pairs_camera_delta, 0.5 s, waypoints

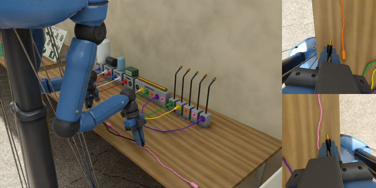R -3 222 1281, 26 95 18, -68 31 -67, 14. L -307 66 1611, -17 71 69, 89 -19 41, 14. Base. Camera 822, 0 -90 -43

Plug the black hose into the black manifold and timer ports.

R: position x=+14 y=-79 z=-18 rotation rx=-1.1 ry=-8.7 rz=-6.2 grip=-14 | L: position x=+28 y=-79 z=-20 rotation rx=+1.5 ry=+17.6 rz=+9.3 grip=-14 | base forward=+0 left=+0 turn_left=+0.0
